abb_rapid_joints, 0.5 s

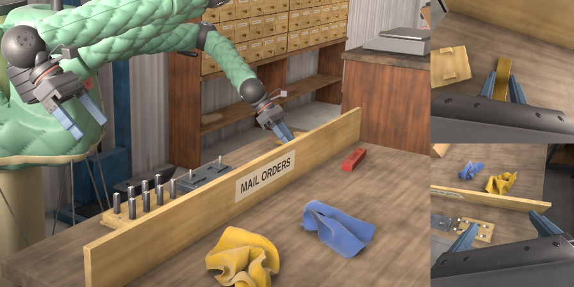R joints 118 -1 79 142 -84 -104 46, 343 -629 284, 66 -10 -74, -12 -99 3, 110. L joints 90 53 -105 120 -136 48 60, 782 155 17, 63 -31 -71, -44 -90 0, 29. Torso joints 566. Base. Camera 710 -1786 653, -9 94 -32, 100 10 2
T_ROB_R: MoveAbsJ [117.8,-1.0,79.4,141.7,-84.4,-103.7,45.7], vmax, fine, tool0;
T_ROB_R: g_MoveTo 110.0;
T_ROB_L: MoveAbsJ [89.9,53.1,-104.6,119.8,-136.5,48.0,60.4], vmax, fine, tool0;
T_ROB_L: g_MoveTo 29.2;
Set_torso [566.4];
Set_base [0.0,0.0,0.0];

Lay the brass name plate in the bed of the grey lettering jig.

T_ROB_R: MoveAbsJ [117.4,-0.6,80.4,142.1,-83.5,-103.6,45.0], vmax, fine, tool0;
T_ROB_L: MoveAbsJ [93.3,52.1,-105.4,121.9,-129.7,44.4,51.8], vmax, fine, tool0;
T_ROB_L: g_MoveTo 0.4;
Set_torso [575.6];
